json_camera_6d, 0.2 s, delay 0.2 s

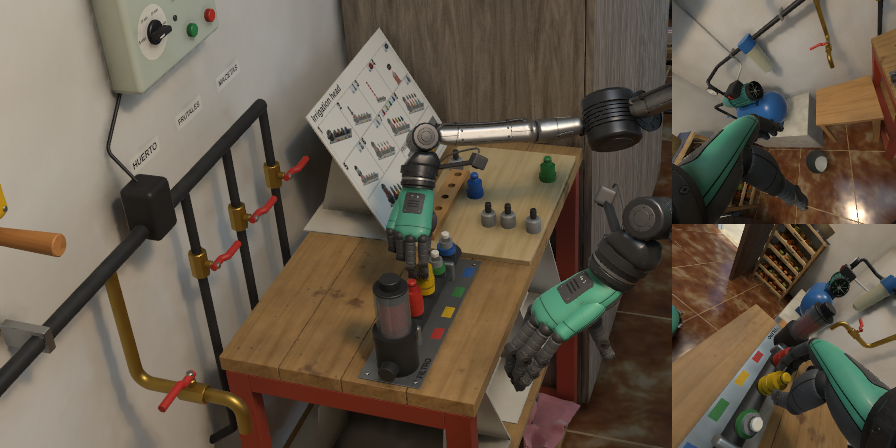R 151 73 1919, 9 84 54, -29 54 -79, 25, tips 14 27 125, 24 67 126, 6 65 126, -10 40 66, -21 39 60. L 276 167 1345, 12 84 54, 98 -18 7, 96, tips 15 12 123, 21 -106 124, 4 -106 125, -13 -107 122, -28 -104 102. Base. Camera 1970, -11 -83 -54
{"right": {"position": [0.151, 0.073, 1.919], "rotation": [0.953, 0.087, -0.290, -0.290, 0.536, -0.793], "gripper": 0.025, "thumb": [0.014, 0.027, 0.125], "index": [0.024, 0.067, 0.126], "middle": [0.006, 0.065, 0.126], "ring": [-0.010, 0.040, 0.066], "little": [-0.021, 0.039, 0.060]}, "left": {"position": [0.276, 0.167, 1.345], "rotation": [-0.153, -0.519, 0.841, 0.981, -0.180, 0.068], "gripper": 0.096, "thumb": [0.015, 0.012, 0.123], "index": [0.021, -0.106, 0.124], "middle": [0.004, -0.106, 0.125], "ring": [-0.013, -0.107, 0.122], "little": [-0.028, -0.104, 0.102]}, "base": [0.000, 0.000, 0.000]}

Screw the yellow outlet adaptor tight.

{"right": {"position": [0.153, 0.073, 1.919], "rotation": [0.360, 0.470, -0.806, -0.928, 0.267, -0.259], "gripper": 0.006, "thumb": [0.018, 0.049, 0.117], "index": [0.022, 0.053, 0.122], "middle": [0.006, 0.055, 0.122], "ring": [-0.010, 0.041, 0.061], "little": [-0.020, 0.040, 0.055]}, "left": {"position": [0.276, 0.167, 1.345], "rotation": [-0.153, -0.518, 0.842, 0.981, -0.180, 0.068], "gripper": 0.096, "thumb": [0.015, 0.012, 0.123], "index": [0.021, -0.106, 0.124], "middle": [0.004, -0.106, 0.125], "ring": [-0.013, -0.107, 0.122], "little": [-0.028, -0.104, 0.102]}, "base": [0.000, 0.000, 0.000]}
